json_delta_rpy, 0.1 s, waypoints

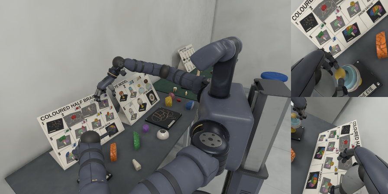R 631 -101 262, 0 0 -100, 65 76 0, 69, tips 15 5 124, 24 88 125, 6 89 125, -10 40 66, -21 40 59. L 547 217 125, 0 0 -100, -90 44 0, 14, tips 17 -26 107, 17 -66 108, 6 -45 63, -10 -42 56, -22 -41 51. Base. Camera 105 637 730, 32 -83 -47, -94 -34 -4

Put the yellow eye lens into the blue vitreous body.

{"right": {"position": {"x": -0.1, "y": -0.3, "z": 0.0}, "rotation": {"roll": -0.1, "pitch": 0.0, "yaw": 0.4}, "thumb": {"thumb_x": 0.1, "thumb_y": -0.5, "thumb_z": 0.0}, "index": {"index_x": 0.0, "index_y": -0.2, "index_z": 0.0}, "middle": {"middle_x": 0.0, "middle_y": 0.9, "middle_z": 0.0}, "ring": {"ring_x": -0.1, "ring_y": -0.1, "ring_z": -0.5}, "little": {"little_x": 0.3, "little_y": 0.0, "little_z": 0.0}}, "left": {"position": {"x": 0.0, "y": 0.0, "z": -4.0}, "rotation": {"roll": -0.3, "pitch": -0.3, "yaw": -0.3}, "grip": 0.00, "thumb": {"thumb_x": 0.0, "thumb_y": -5.3, "thumb_z": -2.7}, "index": {"index_x": 1.1, "index_y": 7.1, "index_z": -2.9}, "middle": {"middle_x": 0.0, "middle_y": 0.0, "middle_z": -0.1}, "ring": {"ring_x": 0.5, "ring_y": 1.1, "ring_z": 1.2}, "little": {"little_x": 0.6, "little_y": 0.8, "little_z": 0.7}}, "base": {"forward": -0.1, "left": 0.0, "turn_left": 0.0}}
